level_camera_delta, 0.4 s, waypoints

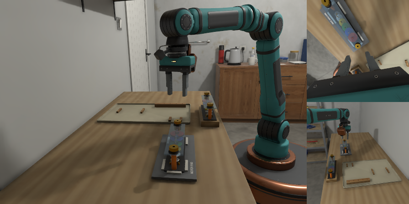R 75 172 714, 0 100 0, -86 0 51, 45. Camera 1160, -1 27 96, 100 5 0

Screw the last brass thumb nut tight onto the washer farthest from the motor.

R500496500500500500500
